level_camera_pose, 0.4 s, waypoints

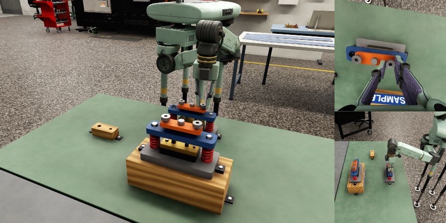R 135 367 795, 0 100 0, 96 0 -27, 22. Base. Camera 505, 0 46 89, 100 -1 0
R534592449500600500596500473022 B500500500

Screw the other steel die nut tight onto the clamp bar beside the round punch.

R534592449500600500598500481013
